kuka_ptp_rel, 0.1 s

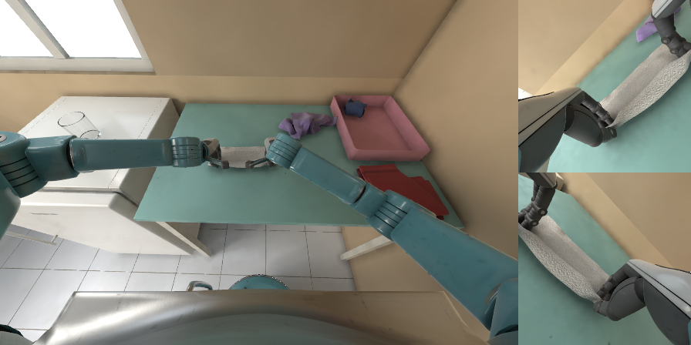R joints 50 15 -60 98 8 -83 58, 541 -39 845, 9 0 -100, 100 5 9, 5, tips 14 34 124, 20 54 125, 5 55 124. L joints 83 40 -102 108 28 -65 87, 536 152 846, 8 -1 -100, -100 2 -8, 5, tips 16 -35 125, 21 -55 126, 5 -55 125. Torso joints 290. Base. Head 0 55. Camera 147 0 1334, 57 0 -82, 0 -100 0

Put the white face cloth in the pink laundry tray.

R: PTP_REL {A1 1.46, A2 -0.25, A3 0.93, A4 0.28, A5 0.52, A6 -0.87, A7 -0.86}
R: GRIP(0.0)
L: PTP_REL {A1 1.27, A2 0.21, A3 1.11, A4 0.31, A5 0.83, A6 -0.69, A7 -0.94}
L: GRIP(0.0)
